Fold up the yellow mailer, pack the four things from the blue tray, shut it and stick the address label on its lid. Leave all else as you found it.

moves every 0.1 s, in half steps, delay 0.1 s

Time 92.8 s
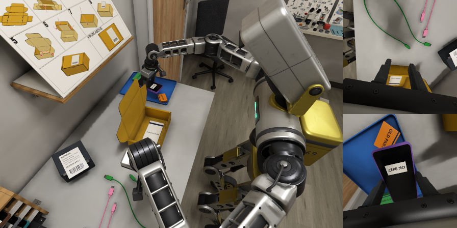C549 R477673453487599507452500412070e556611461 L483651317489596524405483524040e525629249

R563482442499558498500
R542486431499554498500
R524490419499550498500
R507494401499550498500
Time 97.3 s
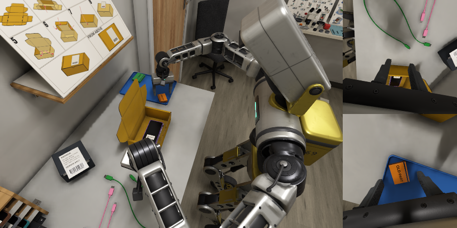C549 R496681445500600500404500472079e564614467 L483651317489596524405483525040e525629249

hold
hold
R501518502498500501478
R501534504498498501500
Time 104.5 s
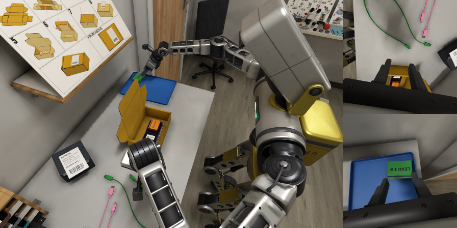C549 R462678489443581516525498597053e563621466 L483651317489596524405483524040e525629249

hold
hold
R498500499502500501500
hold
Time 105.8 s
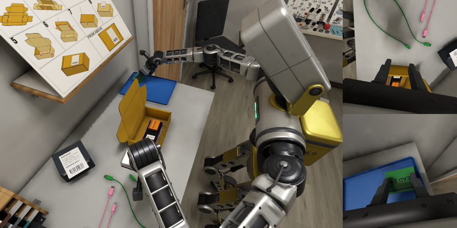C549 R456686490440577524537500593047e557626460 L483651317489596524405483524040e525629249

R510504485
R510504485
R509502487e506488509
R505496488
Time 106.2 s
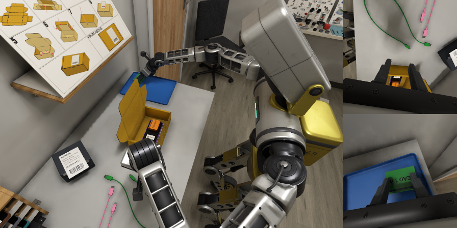C549 R458686487440576524537500593047e559625463 L483651317489596524405483524040e525629249

R503476495
R501458502
R499466502
hold
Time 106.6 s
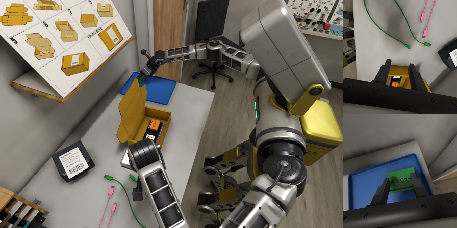C549 R459682486440576524537500593047e561621464 L483651317489596524405483524040e525629249

hold
hold
R499500498500498500540
hold
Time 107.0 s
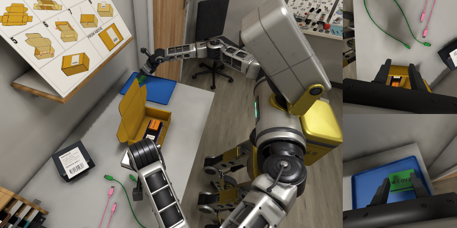C549 R459680486440577524537500593048e561621464 L483651317489596524405483524040e525629249

hold
hold
R502504501499502496500
R509516502493502481500
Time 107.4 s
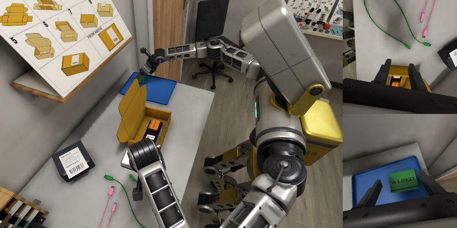C549 R459680486440577523537500593087e561621464 L483651317489596524405483524040e525629249

R514528498487502468500
R511532495490500478500
R505530497
R502528501
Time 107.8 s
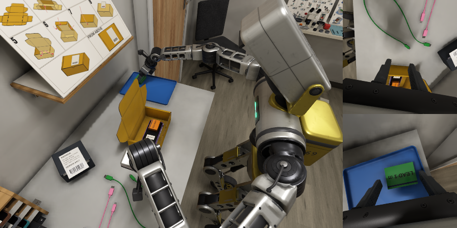C549 R461686486453587518537500593087e555623459 L483651317489596524405483524040e525629249

R500524500
R500516500
hold
hold
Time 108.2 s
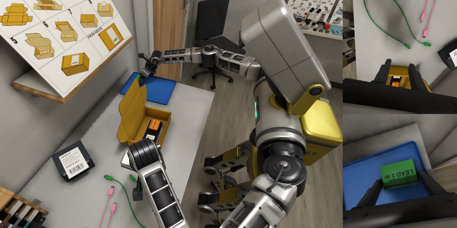C549 R461690486453587518537500593087e554625457 L483651317489596524405483524040e525629249

hold
hold
hold
R498498499
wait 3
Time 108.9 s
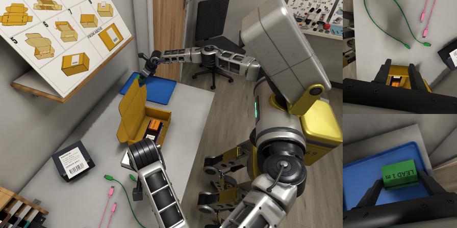C549 R461690486453586518537500593087e554625457 L483651317489596524405483524040e525629249

R501500502499500498497
hold
R500500500500500500497
hold
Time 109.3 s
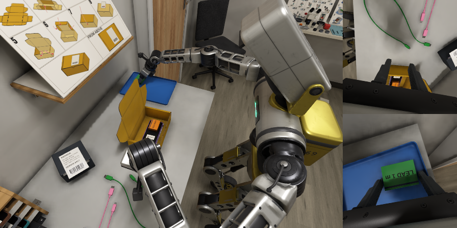C549 R461690486454587518537500593081e553626457 L483651317489596524405483524040e525629249

R500500500500500500497
R500500500
R500500500500500500497
hold
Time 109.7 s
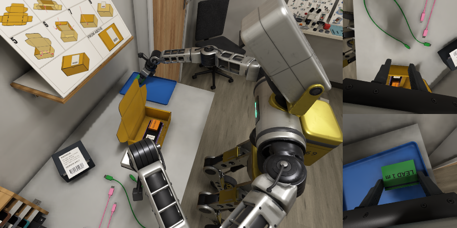C549 R461690486454587518537500593075e554625457 L483651317489596524405483524040e525629249

R500500500500500500497
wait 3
R502498499
R508494498
R519490493
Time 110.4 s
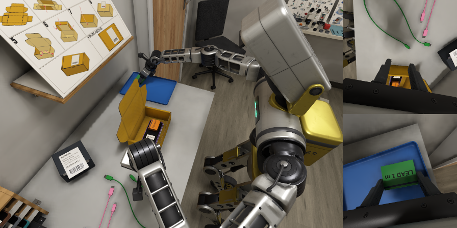C549 R461690486454587518537500593075e554625457 L483651317489596524405483524040e525629249

R543494482499500496500
R564500475495500489500
R556506479488502472500
R538510486483500459500
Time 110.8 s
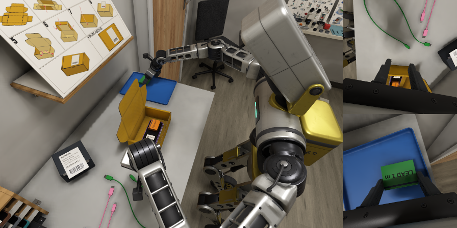C549 R471689482460590516538500593075e562621465 L483651317489596524405483525040e525629249

R517506487487498468500
hold
hold
hold
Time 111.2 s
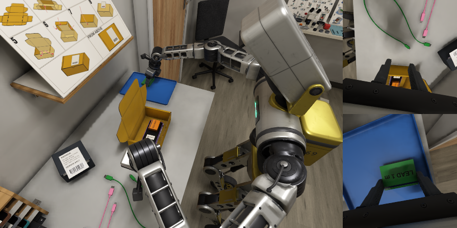C549 R475690480475596510537500593075e557621461 L483651317489596524405483524040e525629249

R502470499499500498490
R502440499499500498490
R505432497500494500490
R518446491500486500500
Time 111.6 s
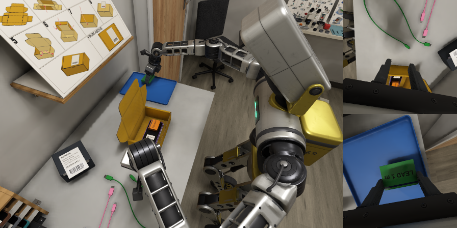C549 R475681480476597510537500593074e558618462 L483651317489596524405483524040e525629249

R542456481498466501500
R566464468498448501500
R581468456500436500500e587478549
R583472445500430500500
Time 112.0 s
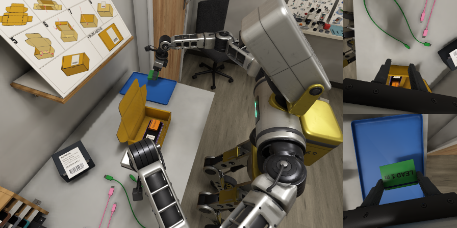C549 R486672475474597502508500600074e570613471 L483651317489596524405483524040e525629249

R570480436498434499500
R547486428498442499500
R522490411498450499500
R504492398499454498500
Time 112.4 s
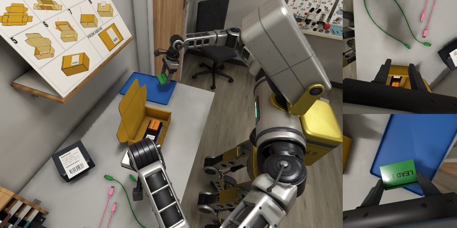C549 R499668460476597490461500592074e583611477 L483651317489596524405483524040e525629249

R490496383500458500500
R477500372500460500500
R471500367500460500500e426492462
R473498366498462501500e424490454
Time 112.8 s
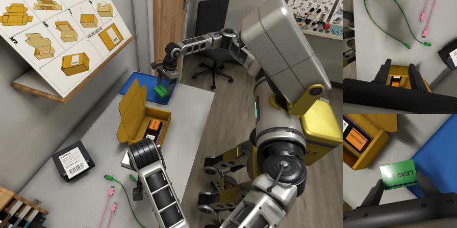C549 R496667433481597483434500575074e574611473 L483651317489596524405483524040e525629249

R474498368498462501500
R474500370498460501500
R474500368500460500500
R474500370500462500500
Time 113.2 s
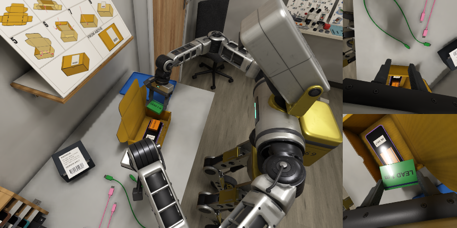C549 R490667404487597478414500552074e557610461 L483651317489596524405483524040e525629250

R476500378498466501500
R478502394499470502500
R485512427501478502500
R490528461500488500500
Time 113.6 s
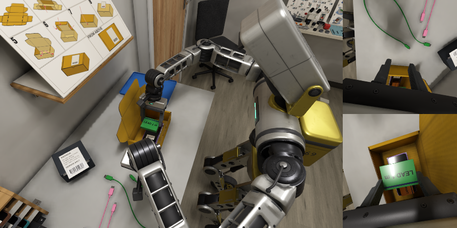C549 R485668379493597475404500528074e543611443 L483651317489596524405483524040e525629250

R492554486498494501500
R495574497
R498568499
R500552500
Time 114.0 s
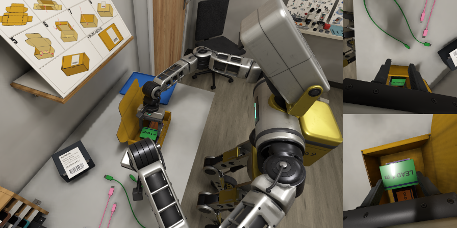C549 R484680375494597474403501524074e540617438 L483651317489596524405483524040e525629250

R500526500
R501508502
hold
hold
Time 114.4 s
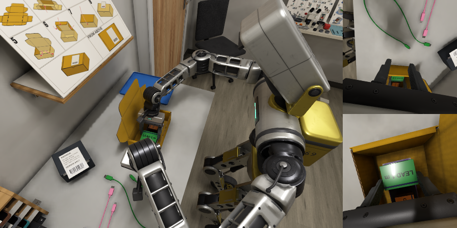C549 R484685375494596474403500524074e540621437 L483651317489596524405483524040e525629250

R498500501500500500510
hold
hold
hold
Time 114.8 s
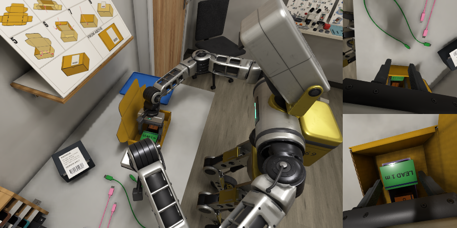C549 R484685376494596474403500524084e540621437 L483651317489596524405483524040e525629250

R502492499
R500458500e499470502
R501422502
R504416507502500499500
R508428516501500498500
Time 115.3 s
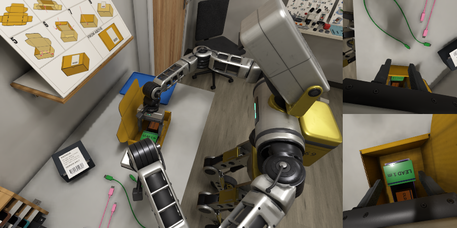C549 R484676376493596475403500525084e540615438 L483651317489596524405483524040e525629250

R516436537503500495500
R525436562506500492500
R534432580508500492500
R537430587510500491500 L496498507498498501500
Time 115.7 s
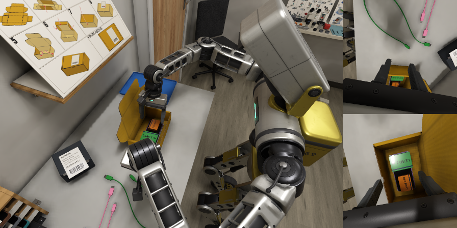C549 R487661384497597477403502525084e543607444 L483651317489596524405483524040e525629250

R530436583510498491500 L473490540492498494500e457488551
R517446572508498490500 L450482575488500485500e426462594
R496464565506500492500 L438478593485500481500e422428612
R478476558506500492500 L437476591483500482500e436416618
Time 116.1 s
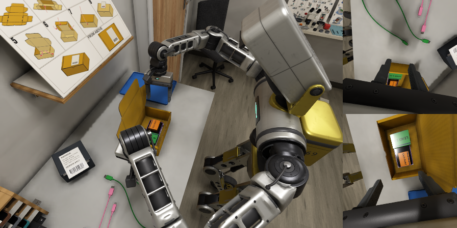C549 R494647402503599484403507524084e550600452 L477649325494598519404490525040e516626261

R458482554506500492500 L443474581486500485500
R441488553507498494500 L447478574488500487500
R439494549507498494500 L451484567489500489500e485448622
R443498544507500496500 L459488558492500492500
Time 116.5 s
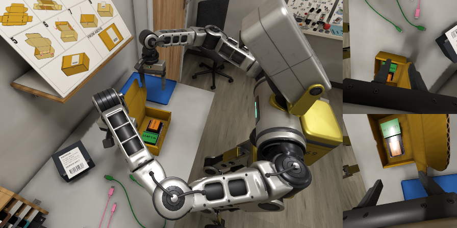C549 R485642414508599488404511524084e547598447 L464644344508599508403505525040e505611288

R451504534505500497500 L467496548494500493500
R463518516504500499500 L477516537495500497500
R473534501 L484534525
R486544495 L493544514500500500500
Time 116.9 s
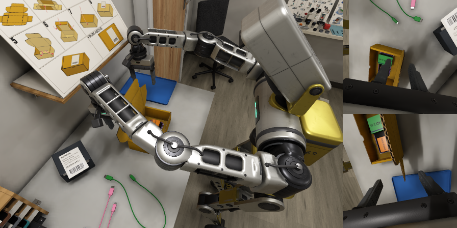C549 R475644421512599491404513524084e540599434 L457644355513599502404513524040e506604311

R494544493 L498542507
R499526496 L501524504
L500508500
R500498500500500500500
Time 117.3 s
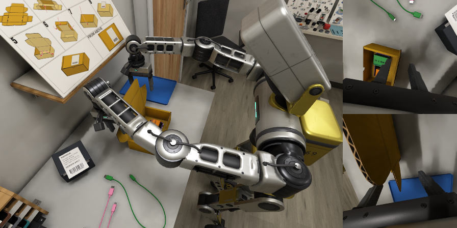C549 R473652420511599491404513525084e538603433 L456652357514599502404513524040e506608313

L500500500
hold
R500500500500500500460 L500500500500500500460
R500500500500500500460
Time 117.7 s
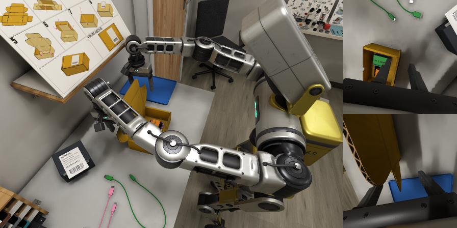C549 R473652420511599491404513525084e538603432 L456652357513599502404513524040e506608313

R500500500500500500460
R500500500500500500460
R500500500500500500477
hold
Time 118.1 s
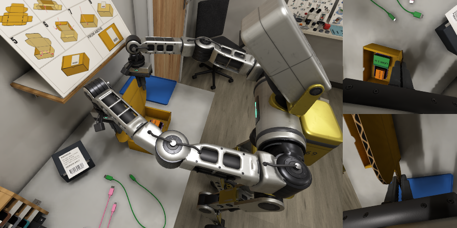C549 R473652420511599491404513525003e538603432 L456652357514599502404513525002e506608313

R502500499502510499500 L502498501498490501500
R509500496504538501500 L513498501497460503500
R518500491509564502500 L523496502493436506500
R521500486509574504500 L528498503496426507500
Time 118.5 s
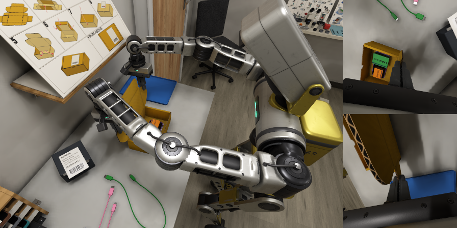C549 R473651420511599492406513532002e539603435 L457652357513599502402513517002e505609310

R522502482508576506500 L529498507496424509500
R524502479506578509500 L531500508499424513500
R525504477506576513500 L534502510502424514500
R524506475504576515500 L532504512505426517500
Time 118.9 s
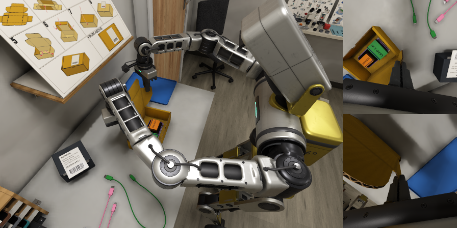C549 R479651417501600495442504582002e546600446 L464651357503600503411504455002e504611299

R524510473501574520500 L533506514509428520500
R526514473499570529500e531480531 L535510514515430525500
R528518472499566535500e530482529 L538516511519434532500
R530524473497558542500 L539520508524442537500
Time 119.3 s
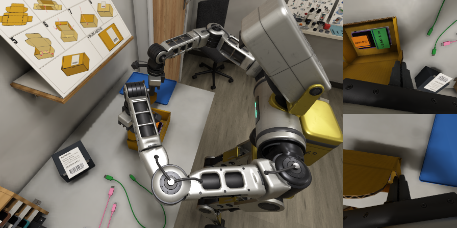C549 R485653411482598503495496600002e552596453 L471653359483598506448496415002e505613290

R531530477499546550500 L537528507526454543500
R533540485504526555500e517498516 L533536500522474552500
R534544489510508555500e504512507 L533540493517492556500
R529542492510502547500e492530502 L528536495513498548500e506528484
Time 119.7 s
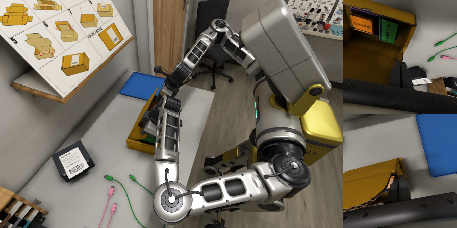C549 R491659407448584514528502596002e557595458 L479659360448584513479502402002e507619281

R519538495508500539500e485538498 L518532497511498541500e499512498
R514534496509500533500 L512528499509500535500e498500507
R514532496508500531500 L512526499509500533500e492480525
R512524497506500523500 L508518500506500523500e491470527
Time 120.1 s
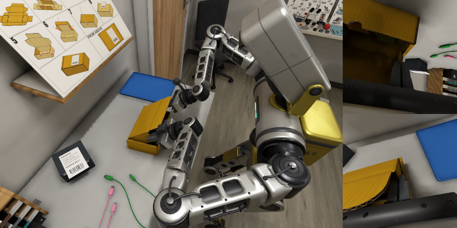C549 R496666405423560520528504596002e554602458 L484667359423561519479504402002e507622280

L502506499e496482518
L500500500501500502500e498488507
R499504498 Le499496504
hold
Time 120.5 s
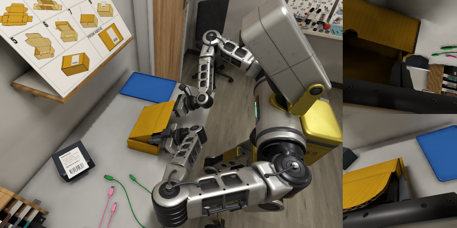C549 R497669405417551522528504596002e552607456 L485669359417552521478505403002e506618283

hold
R499504498499500498540 L500498500500500500540
R499504498499500498540 L500498500500500500540
R498500501500500500540 L500500500498500501540
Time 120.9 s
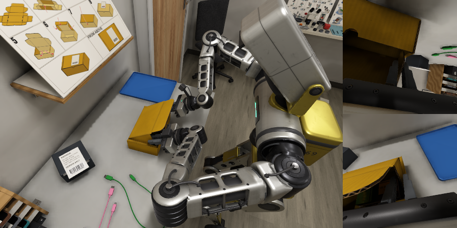C549 R498669405417552522528505596032e552607456 L485669359417551521478505403026e506618283

R499500502500500500540 L500502500498500501529
R499500502502500499540
R498500501502500499528
hold
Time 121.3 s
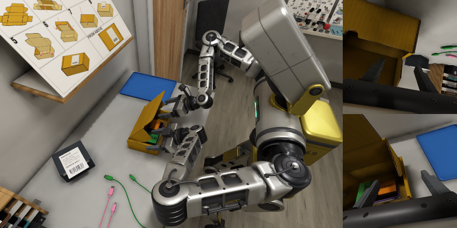C549 R497669405417552522528504596109e552607456 L485669359417551521478504403070e506618284

hold
hold
R515492496497500490500 L515492496497500490500
R541478489494500477500 L541478489495500474500
R548476494492500471500 L545476484492500469500
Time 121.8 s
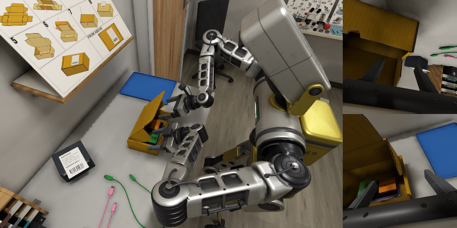C549 R500668404420557521528504596110e553606456 L488668358420556520478504402070e506617283

R536486503492500471500 L530486480492500471500
R525494533493500473500e549472539 L505494457492500471500
R523496572493500473500e584476561 L484496424491500467500
R521496588493498475500e600488567 L478492423491516473500
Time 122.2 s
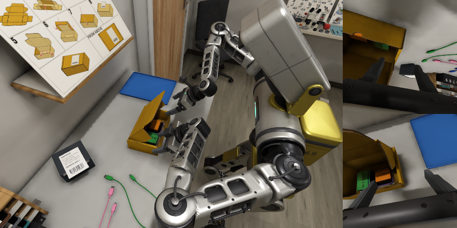C549 R507665409434573517529503596110e560600462 L492665350435574516479503402070e508612276

R517498580494494477500e592496550 L480488449492540486500
R500500562499482482500 L485486473493562496500
R480500541502464485500 L489484488495578503500
R467502523505450486500 L493484498497582505500e550488446
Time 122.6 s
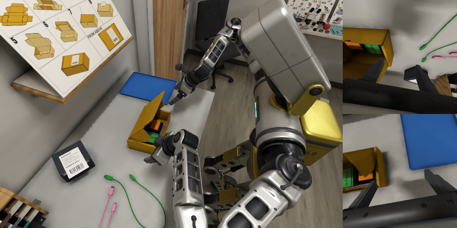C549 R509665424446583509519502598110e580598474 L489662340451581531447500415070e520609254

R461502517508442490500 L494484500499576504500e536486466
R459502517508440490500 L494484502501568502500
R458502515506438492500 L498484501505558486500e506512492
R456502512507438494500 L499482502508546469500e488526509
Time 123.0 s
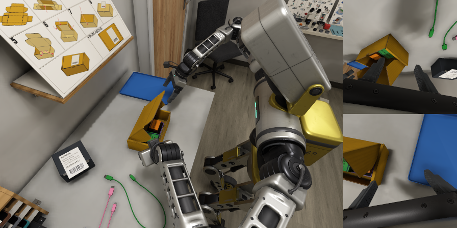C549 R500665428453588491476498597110e583598475 L487658340474581553410500456070e528607245

R452502513509438496500 L501480504511538456500e475528523
R434502509510432506500e457536486 L504478509515520438500e463524532
R414500504509426518500e448558485 L505474511515500424500
R396500498507428535500e449562480 L503474512511482416500
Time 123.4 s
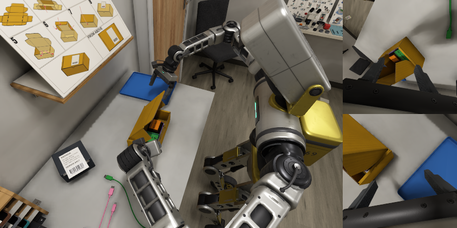C549 R487665431461589475432491573110e575601473 L487654341518576562411540476070e524612249

R383496489503434551500e448568474 L499474513507472416500
R388494484501444551500e445572465 L499476513505468416500
R404498480502452545500 L498478515503464417500
R425502466501464535500 L495480514501462417500
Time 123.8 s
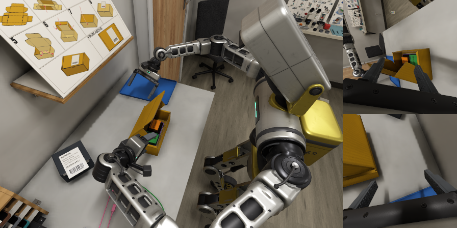C549 R463664428450574455414464535110e563616466 L487648344545551573460585466070e518615257

R446504450502478524500 L491478513499462418500
R460506426502488514500 L489476513499462419500
R466510403 L490478515499462419500
R470516388 L488480516499462418500
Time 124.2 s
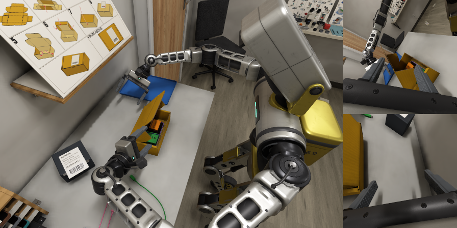C549 R452666415447566447416451522110e553623456 L485643347544522587528589463070e518620257

R473516381 L487480520499462419500
R473516383 L494484531500470438500
R475516391 L501490543501480456500
R481516406 L508496556500490477500e492500510
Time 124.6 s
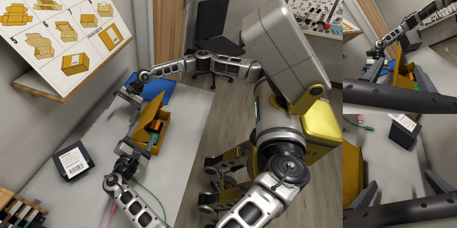C549 R445669389447567447416450522110e543624443 L483639353528502596577560477070e521623253

R487516421 L514498560500496494500e481498524
R496514445 L511498541
R502510467 L506500513
R504506484
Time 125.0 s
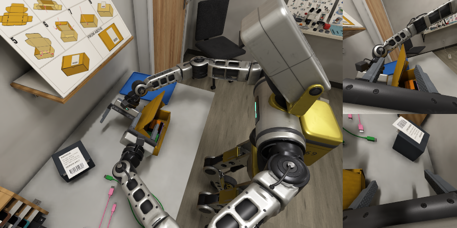C549 R443673374447567447416450522110e538625431 L485639363525500597581554479070e518623257

hold
hold
L500500500500500500460
L500500500500500500460
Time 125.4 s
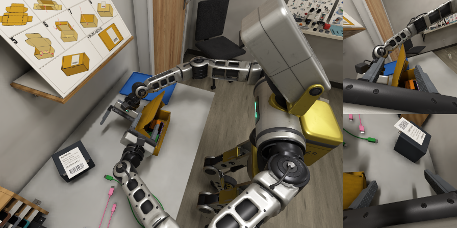C549 R444673372447566447416450522110e538625431 L486639363525500597581555480070e519623256

L500500500500500500460
L500500500500500500467
hold
hold
